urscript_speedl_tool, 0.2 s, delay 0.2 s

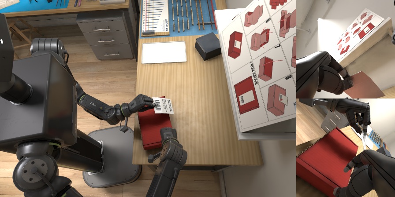R -7 805 185, 0 100 0, -13 0 99, 24, tips 12 14 105, 13 64 105, 6 36 63, -8 34 55, -18 33 50. L -44 755 328, 87 47 17, -42 87 -24, 0, tips 13 -33 104, 15 -42 105, 6 -38 53, -9 -36 47, -18 -35 42. Base. Camera 1723, -9 90 43, 99 10 0

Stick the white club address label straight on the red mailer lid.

speedl(in_tool([0.000, 0.000, 0.000, 0.00, 0.00, 0.00]), a=5) # right
rq_move(181) # right
set_thumb([0.000, 0.000, 0.000]) # right
set_index([0.000, 0.000, 0.000]) # right
set_middle([0.000, 0.000, 0.000]) # right
set_ring([0.000, 0.000, 0.000]) # right
set_little([0.000, 0.000, 0.000]) # right
speedl(in_tool([0.012, 0.006, -0.009, -0.01, 0.02, 0.01]), a=5) # left
rq_move(255) # left
set_thumb([0.007, -0.004, 0.002]) # left
set_index([0.000, 0.000, 0.000]) # left
set_middle([0.000, 0.000, 0.000]) # left
set_ring([0.000, 0.000, 0.000]) # left
set_little([0.000, 0.000, 0.000]) # left
set_base([0.000, 0.000, 0.00])
